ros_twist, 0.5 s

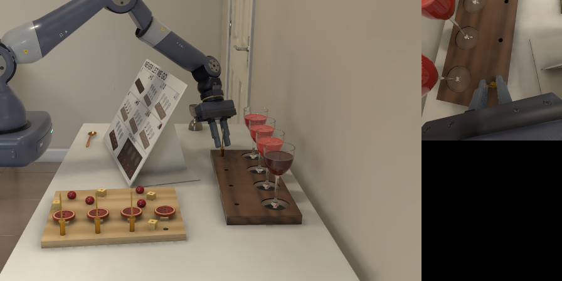R 665 73 885, 20 -45 -87, -92 -40 -1, 20. Base. Camera 500 -1331 1348, 9 95 -31, 100 -8 3

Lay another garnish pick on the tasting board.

twist: {linear: {x: 0.023, y: -0.113, z: 0.161}, angular: {x: 0.11, y: -0.04, z: -0.35}}
gripper: {position: 0.020}
cmd_vel: {linear: {x: 0.000, y: 0.000}, angular: {z: 0.000}}
